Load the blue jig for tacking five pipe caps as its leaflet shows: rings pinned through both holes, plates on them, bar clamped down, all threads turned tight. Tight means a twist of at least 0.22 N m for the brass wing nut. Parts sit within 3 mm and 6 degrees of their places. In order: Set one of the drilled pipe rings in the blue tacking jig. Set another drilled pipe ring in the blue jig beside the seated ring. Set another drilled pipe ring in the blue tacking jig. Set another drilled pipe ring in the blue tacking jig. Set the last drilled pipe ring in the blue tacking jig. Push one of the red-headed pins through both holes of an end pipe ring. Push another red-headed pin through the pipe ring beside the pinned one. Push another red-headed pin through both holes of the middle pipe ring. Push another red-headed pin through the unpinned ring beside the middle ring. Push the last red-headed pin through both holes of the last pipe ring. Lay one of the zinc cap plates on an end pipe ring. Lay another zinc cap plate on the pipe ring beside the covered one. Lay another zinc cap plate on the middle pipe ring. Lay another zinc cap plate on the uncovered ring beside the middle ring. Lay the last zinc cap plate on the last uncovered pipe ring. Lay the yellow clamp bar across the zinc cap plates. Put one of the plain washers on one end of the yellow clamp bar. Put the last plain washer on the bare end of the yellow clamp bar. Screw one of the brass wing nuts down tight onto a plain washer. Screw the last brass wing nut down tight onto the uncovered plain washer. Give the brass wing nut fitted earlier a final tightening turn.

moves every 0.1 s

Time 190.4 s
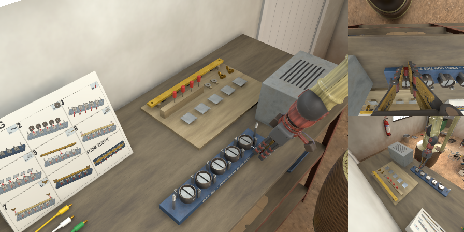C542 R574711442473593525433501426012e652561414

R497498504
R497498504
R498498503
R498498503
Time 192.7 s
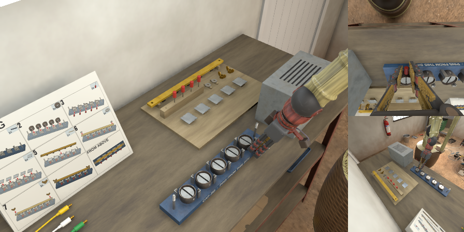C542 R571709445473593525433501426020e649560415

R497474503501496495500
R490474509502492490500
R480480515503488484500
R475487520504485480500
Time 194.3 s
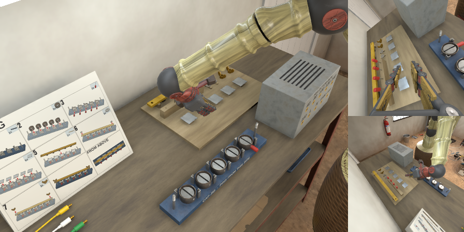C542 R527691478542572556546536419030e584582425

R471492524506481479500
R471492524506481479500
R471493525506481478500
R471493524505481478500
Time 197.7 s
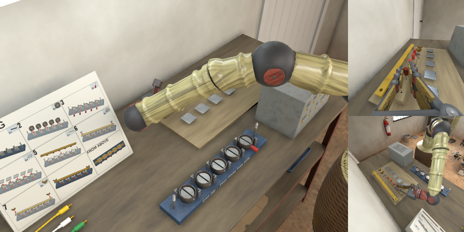C542 R502697500539534585591499459012e563616427

R501488501
R501479501
R501472500
R501470500
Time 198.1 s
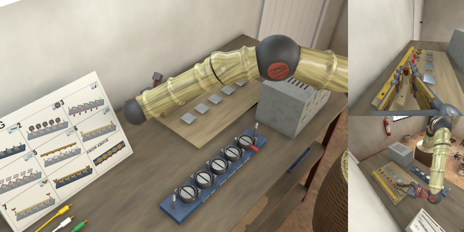C542 R502689500539535585591499459012e565612427

R503469497501501502500
R507471493500503505500
R516481483498508510500
R525491474497514516500
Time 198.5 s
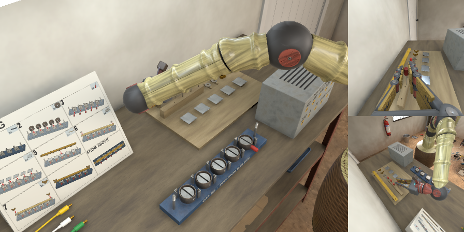C542 R506680495541540582587509452012e569602425

R531501466496517520500
R533505463495519522500
R535507461495520523500
R535508461495520523500
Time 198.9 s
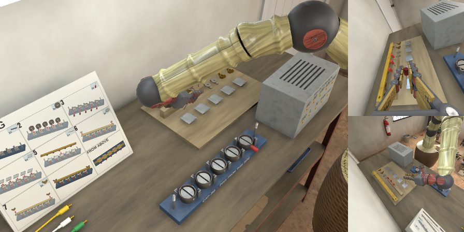C542 R518683482545556570569529433012e578589422

R534508460494520523500
R534507460494520524500
R534507461495520524500
R534508461495520523500
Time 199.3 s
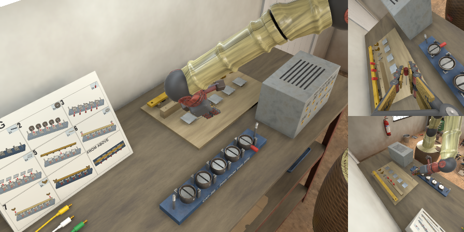C542 R532687465538575554535542416012e592574419

R533508461494520523500
R533507461494520523500
R533507461494519524500
R534507461495519524500
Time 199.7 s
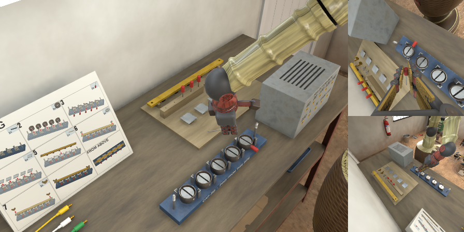C542 R548691447520591537490540409012e612561416

R534507461495520523500
R533507461494520523500
R532507462494519523500
R533507462494519523500e549489492
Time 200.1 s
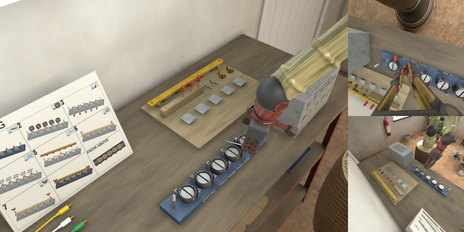C542 R562695431496596528454523415012e634553412

R532510464495518522500e543492493
R530514466495516520500
R523522473496513516500
R516528482497509511500
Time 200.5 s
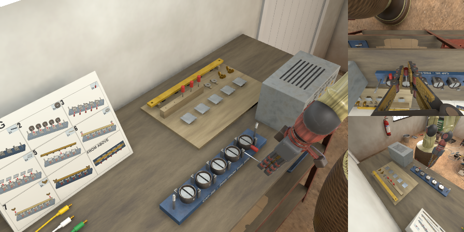C542 R573703418476593526432504426012e651553409

R508528490498504505500
R503522496499501502500
R502512499
hold
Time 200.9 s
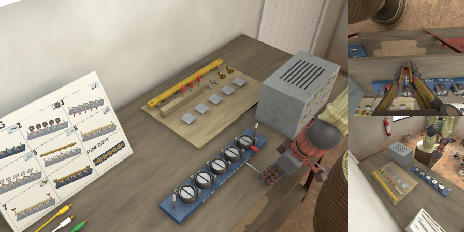C542 R574711417474593526431501428012e649559408

hold
hold
R501497500
R501495500
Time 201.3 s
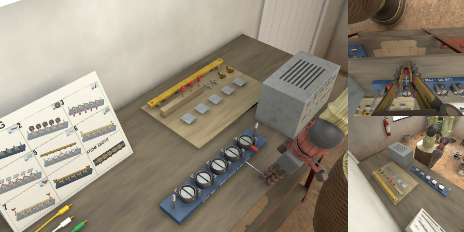C542 R574710417474593526431500428012e649559408

R501496500
hold
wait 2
R501500500
R501502500
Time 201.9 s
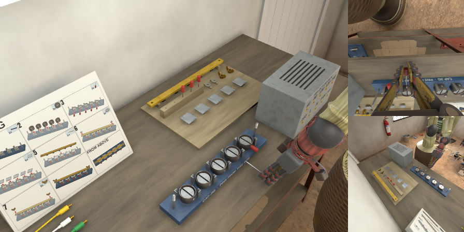C542 R574710417474593526431501428012e649559408

R501503500
R502502500
hold
hold
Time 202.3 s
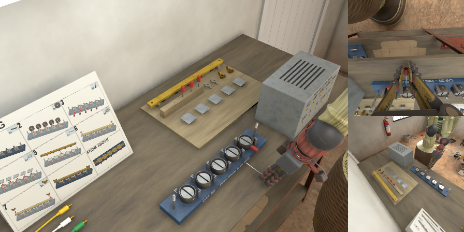C542 R574712417474593526431501428012e648559408

hold
hold
R500498500499500500500
R499496501498500499500
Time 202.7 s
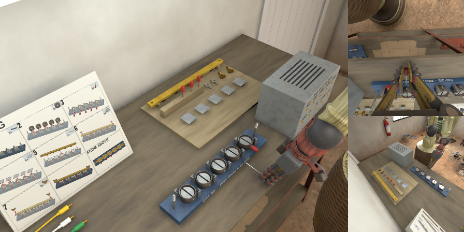C542 R574711417474593525431500428012e648559408

R499495502498500498500
R499495503498499498500
R498495503498499498500
R498495503497499497500
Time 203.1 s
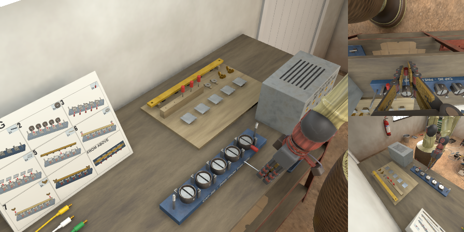C542 R573710418477595521432500427012e645556409

R498496503498499497500
R497497503
R498498503
R498497504
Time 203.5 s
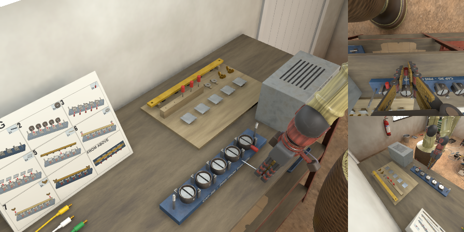C542 R571709419479596520432500427012e642555410

R498498504
R497499503
R497500503
R497500503
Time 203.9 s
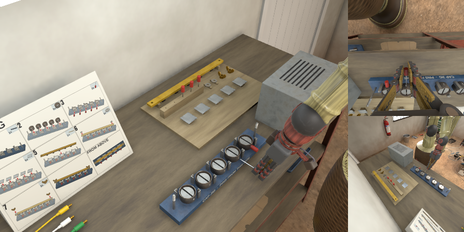C542 R569710421479596520432500427012e641555410

R498499503
R498499503
R498498504
R498498504
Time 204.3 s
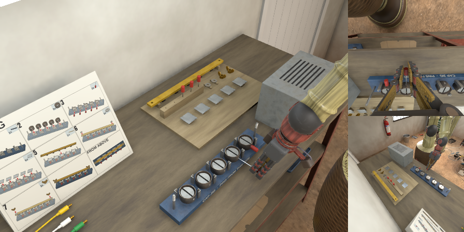C542 R568710423479596520432500427012e639555411

R497498503
R497499503
R497499504
R498498504
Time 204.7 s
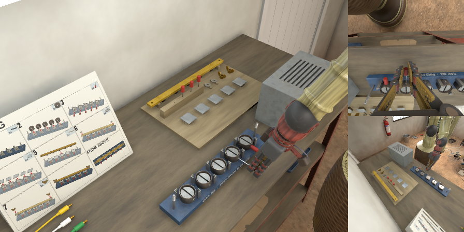C542 R566710424479596520432500427012e638556411

R498498504
R497498504
R497498504
R497498503
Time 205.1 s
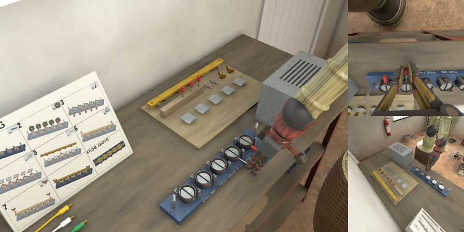C542 R564710426479596520432500427012e636556412

R498499503
R498498504
R498498504
R497498504
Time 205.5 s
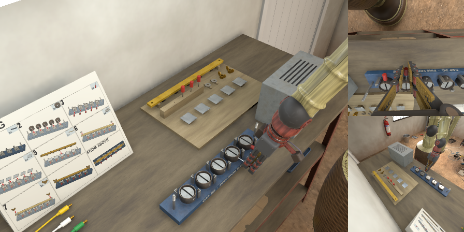C542 R563710427479596520432500427012e635556412

R497499504
R497498503
R498498503
R498498504
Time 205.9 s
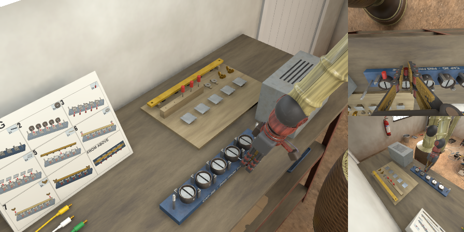C542 R561710429479596520432500427012e634556413

R497498504
R497498504
R497498504
R497498504
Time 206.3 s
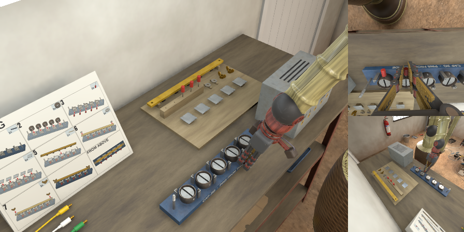C542 R559710431479596520432500427012e632556414

R498498503
R498499503
R499498503
R500498501
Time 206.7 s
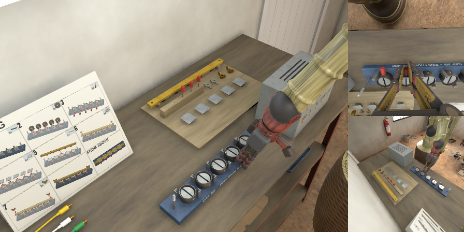C542 R558710432479596519432500426012e631556414

hold
hold
R500498501500500500510
R500498501500500500508
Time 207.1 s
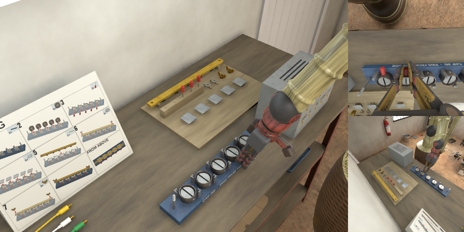C542 R558710432479596520432500426012e631556414

hold
hold
hold
hold
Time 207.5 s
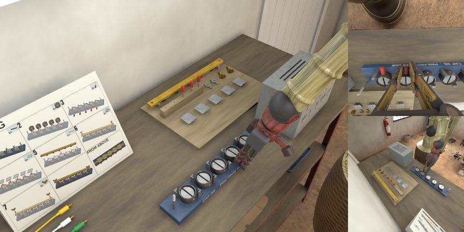C542 R558710432479596519432500426020e630556414

hold
hold
R503489499
R503480500500500500509
R499473505501496496500
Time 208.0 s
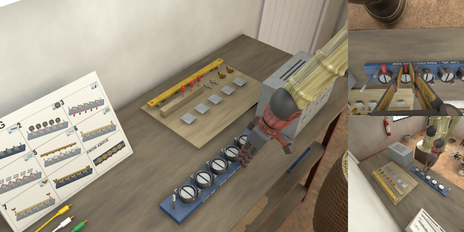C542 R558706432479596519432500426020e634554414

R495474512502492491500
R488480520503487485500
R483487527504484481500
R480491531504482479500
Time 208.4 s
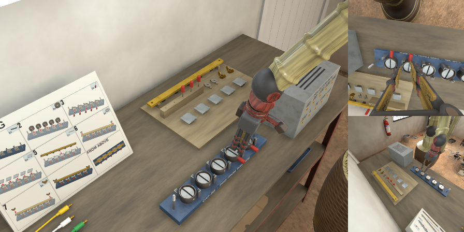C542 R553698440495598521448515416030e627553416

R481493532504482479500
R482493533505481479500
R482493533505481479500
R481493533505481479500
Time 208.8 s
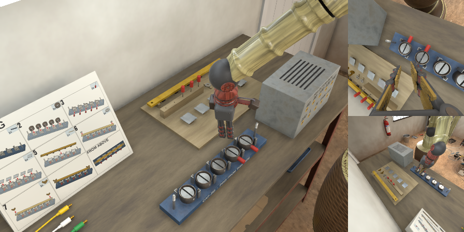C542 R544695454519594528481532407029e610560421

R480493533506481479500
R480493533506481479500
R481493533506481479500
R481493534505481480500
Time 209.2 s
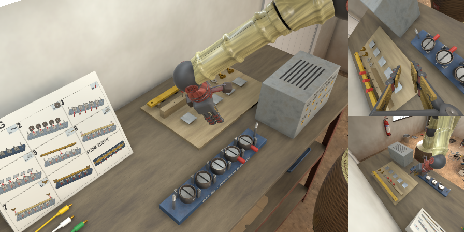C542 R536693466536584540513538409029e593572424

R481493534505481480500
R480493533506481479500
R480493533506480479500
R479492533505480479500
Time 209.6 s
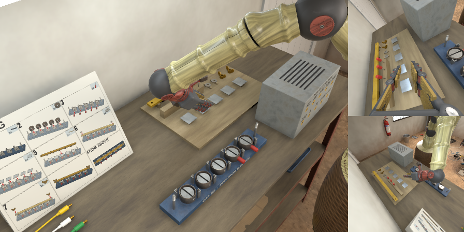C542 R525690482547566559553532422029e580585426

R480492534505481479500
R480492534506480480500
R480494533506480480500
R481494530505482481500
